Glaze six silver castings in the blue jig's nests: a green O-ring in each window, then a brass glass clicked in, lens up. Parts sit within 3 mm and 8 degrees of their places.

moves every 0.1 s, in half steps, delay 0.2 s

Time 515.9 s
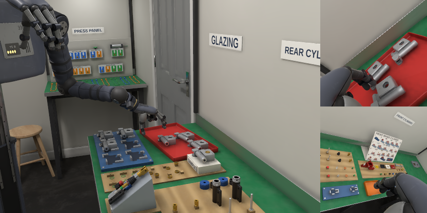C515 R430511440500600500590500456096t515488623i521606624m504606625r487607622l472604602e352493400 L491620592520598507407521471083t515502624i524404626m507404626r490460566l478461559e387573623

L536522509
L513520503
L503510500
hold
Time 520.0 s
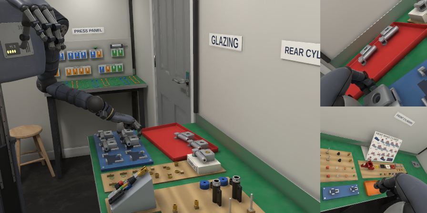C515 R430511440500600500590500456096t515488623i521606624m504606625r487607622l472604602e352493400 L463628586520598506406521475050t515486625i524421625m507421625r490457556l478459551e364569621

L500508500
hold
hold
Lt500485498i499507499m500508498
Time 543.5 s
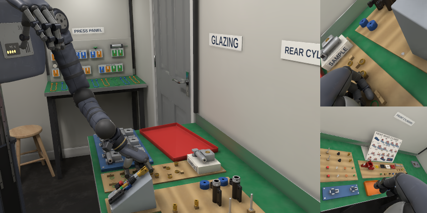C515 R430511440500600500590500456096t515488623i521606624m504606625r487607622l472604602e352493400 L476640513502600500400502499009t517472606i518438608m506457574r490460566l478461560e415580585

Lt500496500i500505500
Lt501500500i500501500
Lm500500499r500500498l501500499
Lt500499500i500501500m500500498l501500498
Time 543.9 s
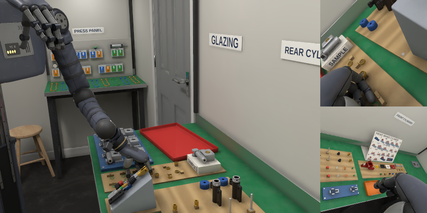C515 R430511440500600500590500456096t515488623i521606624m504606625r487607622l472604602e352493400 L476640513503600499400503499004t517469606i518443608m506457574r490460566l478461560e415580585

Lt500498500m500500497r500500497
Lr500499498l500499498
L499498502
L499490502i500501500
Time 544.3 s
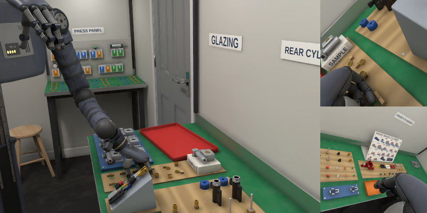C515 R430511440500600500590500456096t515488623i521606624m504606625r487607622l472604602e352493400 L476640513503600499400503499002t518468606i519444608m506457572r490460564l479461558e415580585

L498472506i500502499
L493456515500498500500r500500501l500500501
L479450545500496500500m500500501
L465452577500494500500i500501500e478496578
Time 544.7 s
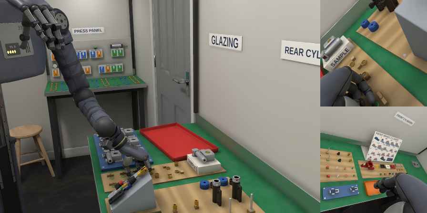C515 R430511440500600500590500456096t515488623i521606624m504606625r487607622l472604602e352493400 L476637513503600500400503499001t518467606i519445608m506457571r490459563l479460557e415580586

L457464599500492500500e471490595
L452474608500492500500e462484600
L453482611502490501500e456476601
L451488610502490501500r500500501l501501501e456466601
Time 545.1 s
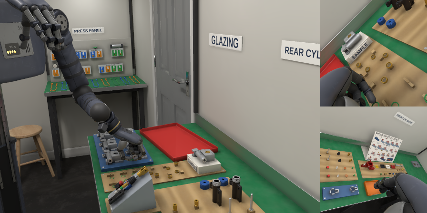C515 R430511440500600500590500456096t515488623i521606624m504606625r487607622l472604602e352493400 L470628525503600499400503495001t518467606i519444608m506457572r490459564l478460558e410579602

L451492610500492500500m500500501e456456601
L451494610500492500500e457446599
L451496610502490501500e459436594
L453500611502490501500e463426589
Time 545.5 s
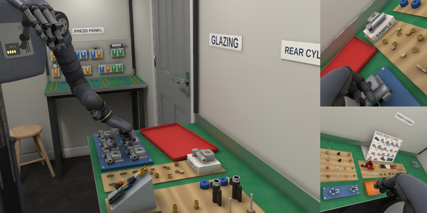C515 R430511440500600500590500456096t515488623i521606624m504606625r487607622l472604602e352493400 L459624549503600500401503488002t518467607i518444609m506457572r490459564l479461558e400572625

L454504610500490500500e466416586
L452504608500490500500e472408578
L452506608500492500500e478402568
L454510607501492498500e480406556
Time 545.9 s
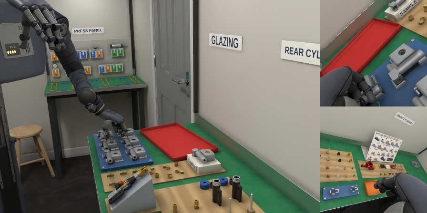C515 R430511440500600500590500456096t515488623i521606624m504606625r487607622l472604602e352493400 L447624577502600500402502481002t518467607i518443609m506457573r490459565l479461559e391555645

L457514597503492500500
L464516579502494501500
L475518552
L486518530
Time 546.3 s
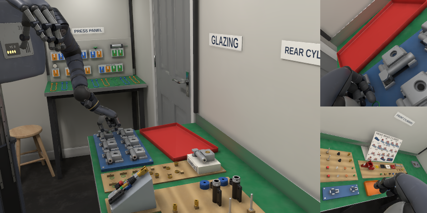C515 R430511440500600500590500456096t515488623i521606624m504606625r487607622l472604602e352493400 L437625600503600500403503475002t518467607i518443609m506457573r490459565l479461559e387535658

L494512513
L499504504500498500500
L500500500
hold
